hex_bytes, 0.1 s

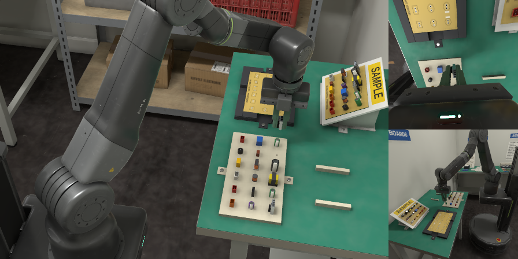R 225 899 962, 0 100 0, 98 0 -17, 11. Base. Camera 960, 1 69 72, 100 -1 0

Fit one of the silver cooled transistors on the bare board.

9297FD7FD800800800EEE800800800
